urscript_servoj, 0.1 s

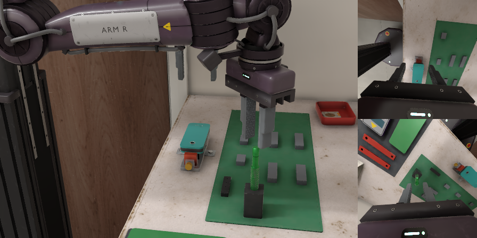R joints -1 -3 -1 99 -20 -99 -21, 437 -173 151, 0 0 -100, -68 74 0, 30. L joints -24 -3 -7 118 -53 -96 -31, 290 115 147, 0 -1 -100, 100 1 0, 62. Torso joints 889. Base. Camera 465 -847 496, -20 88 -42, 98 21 -4
servoj([-0.0239, -0.0565, -0.0261, 1.7365, -0.3574, -1.7257, -0.3643]) # right
rq_move(186) # right
servoj([-0.4225, -0.0473, -0.1308, 2.0568, -0.9211, -1.6824, -0.5464]) # left
rq_move(111) # left
set_torso([0.889])
set_base([0.000, 0.000, 0.0000])

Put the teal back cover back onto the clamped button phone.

servoj([-0.4391, -0.0661, -0.0955, 2.0805, -0.9263, -1.6935, -0.5848]) # left
set_base([0.000, 0.000, -0.0002])
